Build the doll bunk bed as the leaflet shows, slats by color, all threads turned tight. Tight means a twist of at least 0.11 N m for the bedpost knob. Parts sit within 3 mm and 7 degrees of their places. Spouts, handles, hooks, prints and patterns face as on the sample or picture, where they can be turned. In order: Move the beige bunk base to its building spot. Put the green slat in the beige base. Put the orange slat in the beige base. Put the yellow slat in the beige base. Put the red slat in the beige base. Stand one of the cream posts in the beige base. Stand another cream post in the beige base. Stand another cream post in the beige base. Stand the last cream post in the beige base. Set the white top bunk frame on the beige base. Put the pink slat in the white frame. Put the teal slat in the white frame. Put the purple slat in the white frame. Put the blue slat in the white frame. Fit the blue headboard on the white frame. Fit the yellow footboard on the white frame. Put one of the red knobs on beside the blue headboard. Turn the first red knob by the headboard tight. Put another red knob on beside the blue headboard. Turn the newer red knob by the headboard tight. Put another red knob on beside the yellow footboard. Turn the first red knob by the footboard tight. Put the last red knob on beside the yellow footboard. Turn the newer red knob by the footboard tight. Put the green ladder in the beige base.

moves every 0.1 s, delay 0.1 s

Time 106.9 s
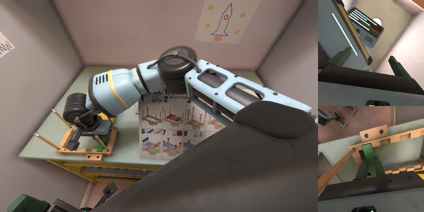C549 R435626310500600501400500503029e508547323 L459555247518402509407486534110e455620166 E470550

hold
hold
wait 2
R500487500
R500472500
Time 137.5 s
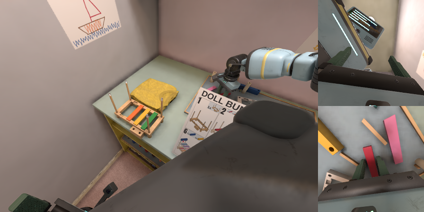C549 R586633384501600501463500593033e608544318 L459556248518402509407486534110e454620166 E470550

hold
hold
hold
hold
R499488500
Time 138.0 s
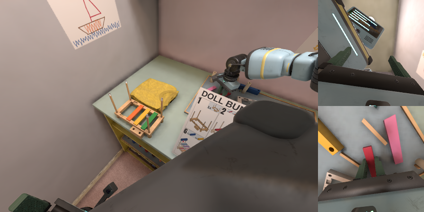C549 R586633384502600501463500593021e608544318 L459556248518402509407486534110e454620166 E470550

R495477499500499500500
R481471495500497500500
R466472491500496500500
R452479488500494500500
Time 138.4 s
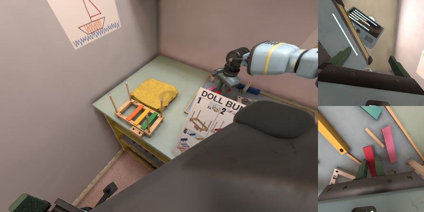C549 R578622382501600501460499591021e610542317 L459556248518402509407486534110e454620166 E470550

R443489486499493500500
R440493486499492500500
R439493485500492500500e479493516
R440492485500492501500e473492519
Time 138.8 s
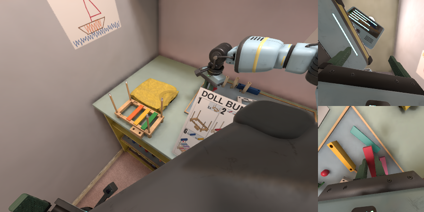C549 R553618375502600501449500586021e603540322 L459556248518402509407486534110e455620166 E470550

R440492485500492501500e470492519
R440493485500492500500
R440494485500492500500
R440493485500492501500
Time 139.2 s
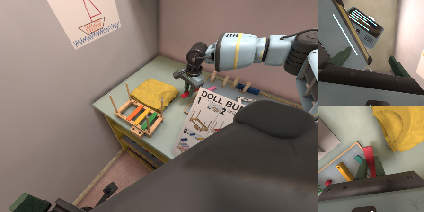C549 R526615369501600501439500580021e589537330 L459556248518402509407486534110e454620166 E470550

R440493485500492501500
R440492485500492500500
R440493485500492500500e451494512
R439493485500492500500
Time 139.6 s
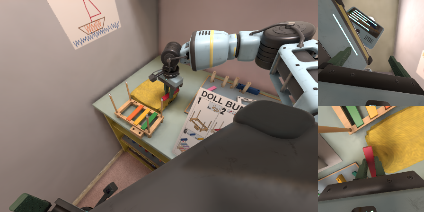C549 R500611362501600501430500572021e569536336 L459556248518402509407486534110e454620166 E470550

R440492486500492500500
R440491486500492501500
R440494485500492501500
R441499485500492500500
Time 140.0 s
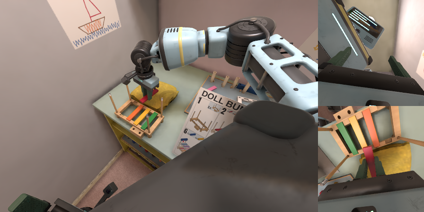C549 R474608356500600501422499563021e547535337 L459556248518402509407486534110e455620166 E470550

R444505486500493500500e445505491
R457519489501494500500
R472532493501496501500
R486534497
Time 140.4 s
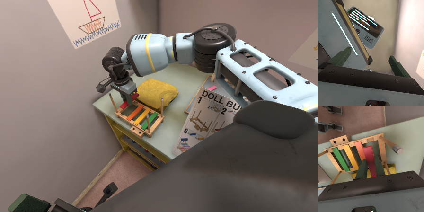C549 R456615351501600502417500556021e528541333 L459556248518402509407486534110e455620166 E470550

R496527500
R500515501
hold
R500500500
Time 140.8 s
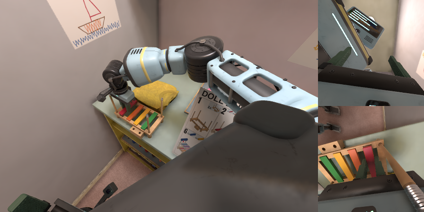C549 R454623351500600502417499555021e525545332 L459555247518402509407486534110e455620166 E470550

hold
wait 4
R500501500500499499500
R501502500
R500504500
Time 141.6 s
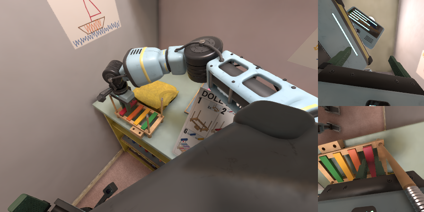C549 R454623351501600502416500555021e525545332 L459556247518402509407486534110e455620166 E470550

R500504500
R500504500
R500504500
R500505500
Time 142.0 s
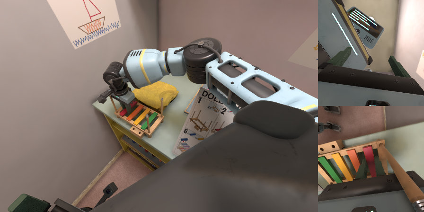C549 R454625351501600502416500555021e525546332 L459556247518402509407486534110e455620166 E470550

R500505500
R500504500
R500500500
hold
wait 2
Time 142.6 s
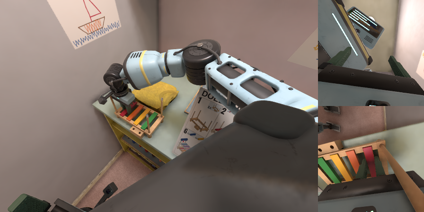C549 R454626351501600502416500555021e525547332 L459556247518402509407486534110e455620166 E470550

hold
hold
R500500500500500500510
R500500500500500500504
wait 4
R501487500
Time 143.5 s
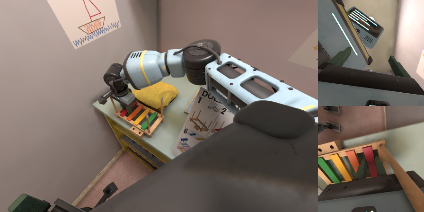C549 R454626351501600502416500555025e525547332 L459556247518402509407486534110e455620166 E470550

R504473501
R515462503
R529462506500500500509
R545473511
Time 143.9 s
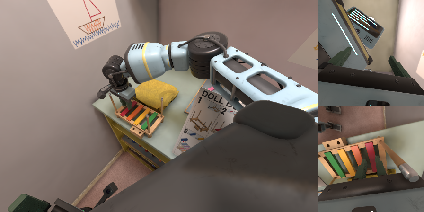C549 R459614352501600502416499555025e533539335 L459556247518402509407486534110e455620166 E470550

R558488513499499500500
R564497514
R565499514e557494501
R564500514
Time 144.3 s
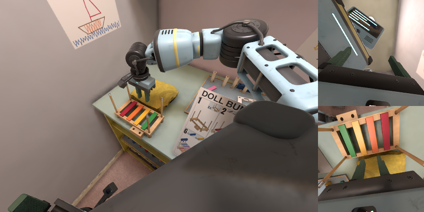C549 R483609357500600502416499554034e558535337 L459556247518402509407486534110e454620166 E470550

R564501514500499499500
R565501514
R565501514
R564501514499499500500e549502482
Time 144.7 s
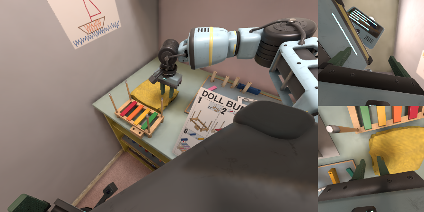C549 R511609363501600502415500553034e583536333 L459555247518402509407486534110e455620166 E470550

R564501514e545501480
R564500514e542502478
R564501514e538504477
R564501515
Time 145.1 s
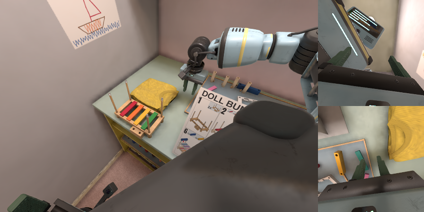C549 R539609370500600501415500552034e601537323 L459555247518402509407486534110e455620166 E470550

R564501515500499500500
R565501514
R564501514
R564501514500499499500
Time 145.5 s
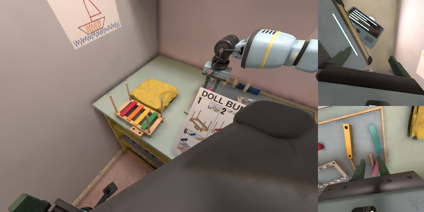C549 R567610376500600501414500552034e613540314 L459556248518402509407486534110e454620166 E470550

R564500514
R564500514
R564501514
R563501514500499500500
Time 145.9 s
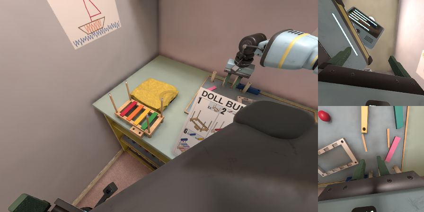C549 R595610382501600500414501551034e617541309 L459556248518402509407486534110e454620166 E470550

R560501513
R547500511
R532500508
R516500504
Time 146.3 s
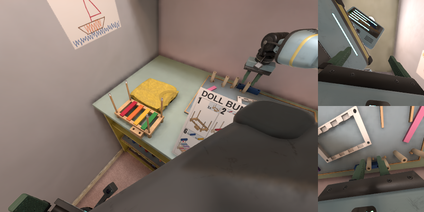C549 R618610387501600500414500550034e616542311 L459556248518402509407486534110e454620166 E470550

R505500502
hold
hold
hold
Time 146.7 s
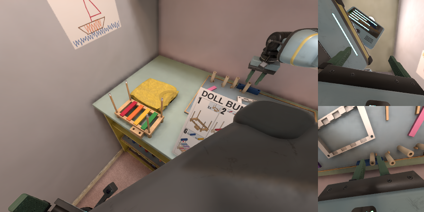C549 R621610388501600500413501550034e615542312 L459556248518402509407486534110e455620166 E470550

R504504507
R508509513
R506515512
R503518507
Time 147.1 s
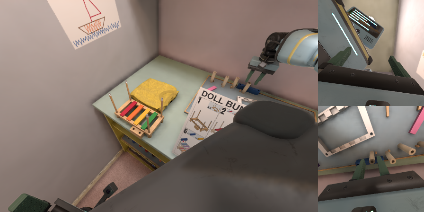C549 R623613391501600500414501550034e610544317 L459556248518402509407486534110e455620166 E470550

R502517503
R501514501
R500509500
R500504500
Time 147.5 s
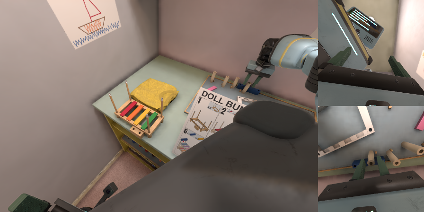C549 R624620392501600500413501550034e607546319 L459556248518402509407486534110e455620166 E470550

R500501500
hold
R500500500500500500466
R500500500
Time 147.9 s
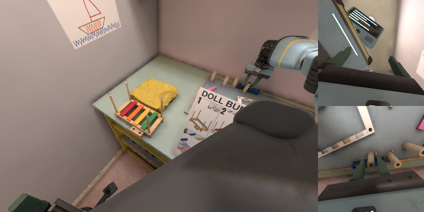C549 R624620392501600500413501550031e607546319 L459556248518402509407486534110e455620166 E470550

hold
hold
hold
hold
R499487500
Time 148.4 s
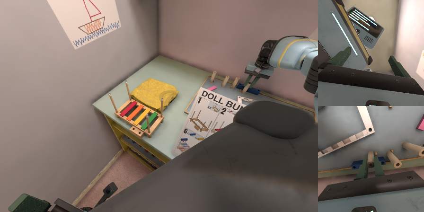C549 R624620392501600500413501550018e607546319 L459556248518402509407486534110e455620166 E470550

R497473499500499500500
R487461495500498500500
R474457491500496500500
R459464486500494500500
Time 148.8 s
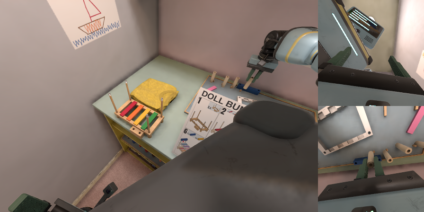C549 R618606390501600501412501547018e613541314 L459556248518402509407486534110e454620166 E470550

R448475483499492500500
R441483481499491500500
R439487480499490501500
R439489479499490501500
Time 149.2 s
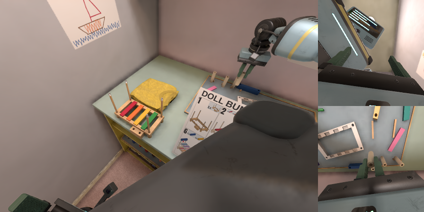C549 R594597382501600501407501536018e618540309 L459556248518402509407486534110e455620166 E470550

R438489479500491501500
R438489479500491501500e493494510
R439489477499490500500e489492512
R440488475499490500500
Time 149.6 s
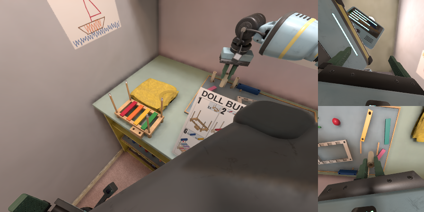C549 R568591373501600501403501522018e615538312 L459556247518402509407486534110e455620166 E470550

R441489473499490501500
R443488472499490501500
R443488471499491500500
R444488469499491500500e474489520
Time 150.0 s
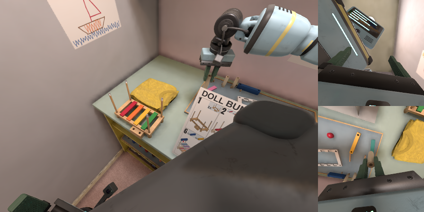C549 R543586361501600501400501508018e607535319 L459555247518402509407486534110e455620166 E470550

R445488467500490501500e473486518
R446488466500490501500
R447488465500491501500
R448490464499491500500
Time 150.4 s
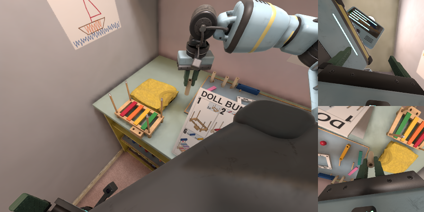C549 R519582347500600501400500494018e593530328 L459556248518402509407486534110e454620166 E470550

R448487463500491500500e459485517
R449487462500491500500e454485515
R449487463500490501500e451485512
R450489464499490501500e450487509
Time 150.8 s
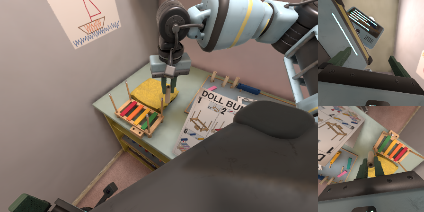C549 R497575330500600501402500480018e574523334 L459556248518402509407486534110e455620166 E470550

R455494467499492500500e451490506
R470504478500495500500e466496503
R486512489
R497510497500499501500
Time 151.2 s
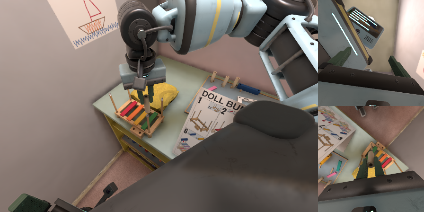C549 R483576320500600501404500472018e559521335 L459556248518402509407486534110e455620166 E470550

hold
hold
hold
hold
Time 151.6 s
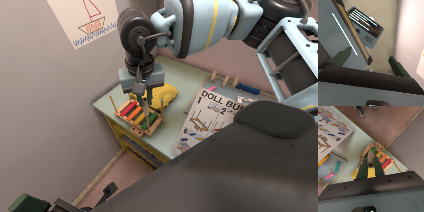C549 R483578320499600501404500471018e559522335 L459556248518402509407486534110e454620166 E470550

hold
hold
R500500501
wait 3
R500501500
R501503500499500500500
R501504500
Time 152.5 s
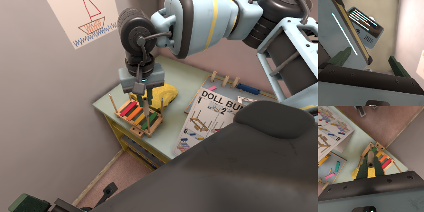C549 R483578320500600501404500471018e559523336 L459556248518402509407486534110e455620166 E470550

R500504500
R500505500
R500505499
R500505500
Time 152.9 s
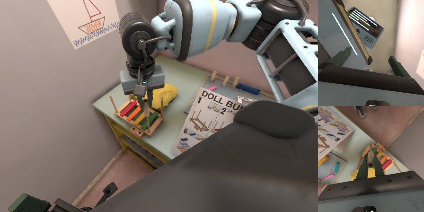C549 R483580320500600500404500471018e559524336 L459556248518402509407486534110e455620166 E470550

R500504500
R500504500
R500505500
R500505500
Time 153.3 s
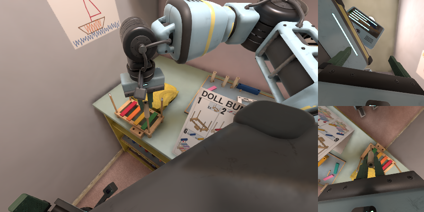C549 R483582320500600500404500471018e559525336 L459556248518402509407486534110e455620166 E470550

R500505500
hold
R500502500
hold
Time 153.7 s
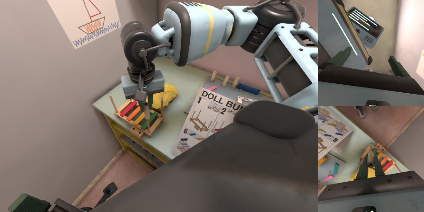C549 R483584320500600500404500471018e559525336 L459556248518402509407486534110e455620166 E470550

R500500500
hold
R500506500
R500517500
R500528500
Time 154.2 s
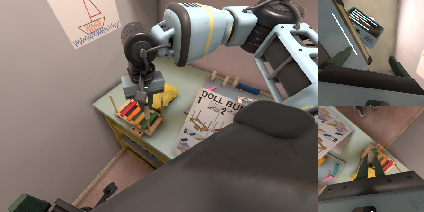C549 R483586320500600500404500471018e559527337 L459556248518402509407486534110e455620166 E470550

R500535500
R500539500e497516502
R500540500
R500535500
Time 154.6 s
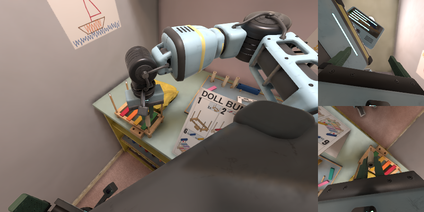C549 R483601320500600500404500471018e557535337 L459556248518402509407486534110e455620166 E470550

R500526500
R500517500
R500511500
R500506500
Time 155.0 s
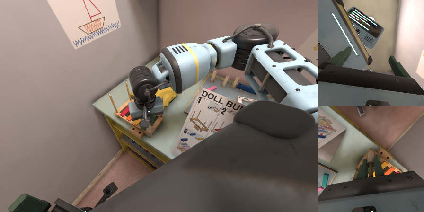C549 R483611320500600500404500471018e556539338 L459556248518402509407486534110e455620166 E470550

R500503500
hold
hold
R500500500
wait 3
R500500500500500500510
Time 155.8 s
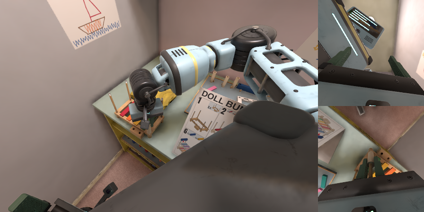C549 R483612320500600500404500471018e556540338 L459556248518402509407486534110e455620166 E470550

R500500500500500500509
hold
hold
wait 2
R500487500
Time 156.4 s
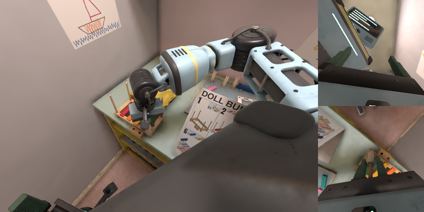C549 R483612320500600500404500471027e556540338 L459556248518402509407486534110e455620166 E470550

R500472500
R500455500
R503445502500501500500
R510443510500504499500e515471496
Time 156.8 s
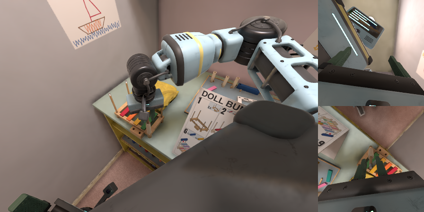C549 R484595321499600500404499472027e559532337 L459556248518402509407486534110e455620166 E470550

R520450518501507498507e521474494
R532468530502511497500e531485493
R541487539502515497500e538495492
R545506543502516496500
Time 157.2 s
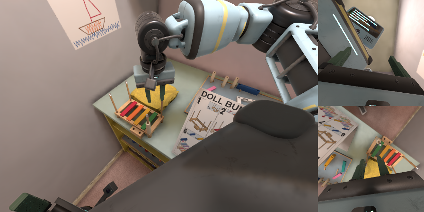C549 R496581333503600502401503488034e571526335 L459557248518402509407486534110e454621167 E470550

R546514543503516497500
R546516542503516497500
R547516541503516497500
R547516540504516497500
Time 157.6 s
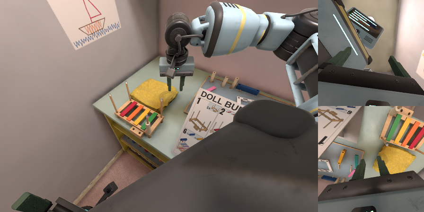C549 R516587351508600505401507512034e586531331 L459557248518402509407486534110e454621167 E470550

R548516539504517497500
R549517537504517497500e523506489
R551517536505516497500
R552515534505516497500
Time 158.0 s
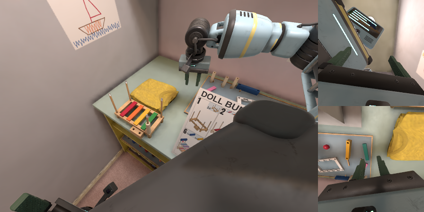C549 R538594367514599508407510536034e597534326 L459556248518402509407486534110e455620166 E470550

R553514532505516498500
R553516531505516498500
R554517529506516498500
R555516527506516498500
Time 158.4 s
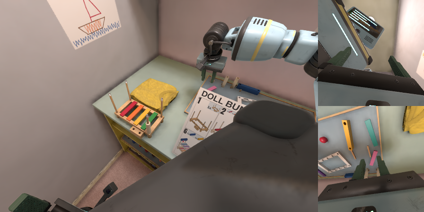C549 R561601381519598511419509558034e605538321 L459556248518402509407486534110e454620166 E470550

R556516526506516498500
R556516525506515498500e508503494
R557515525506515498500e506502495
R555514524507515498500e503504498
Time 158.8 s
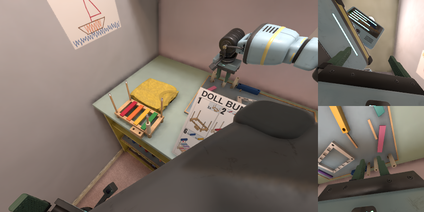C549 R586607391525596514435506576034e609539318 L459556247518402509407486534110e455620166 E470550

R552514523506514499500e500504499
R542512518505511499500
R528508513504508499500
R513504507
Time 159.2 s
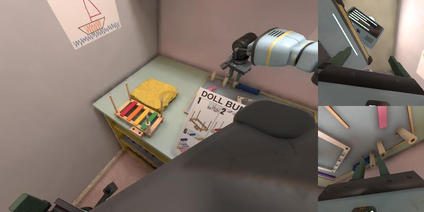C549 R604612399529594516449501586034e608542318 L459556248518402509407486534110e454620166 E470550

R503501502501501500500
R499500500
hold
hold
R507502504
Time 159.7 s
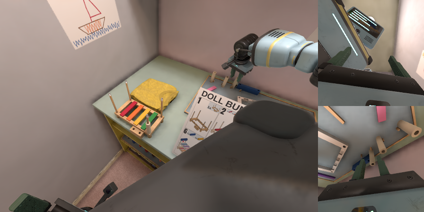C549 R605613400529594517450500587034e608542319 L459556248518402509407486534110e454620166 E470550

R514505508
R515510508
R511514506
R507514504
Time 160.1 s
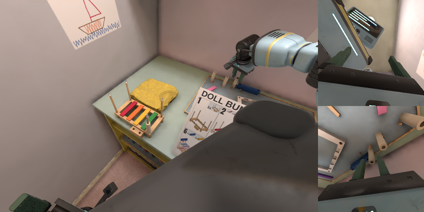C549 R610616403529594517450500587034e605543321 L459556248518402509407486534110e454620166 E470550

R505512503
R503508502
R500504501
hold
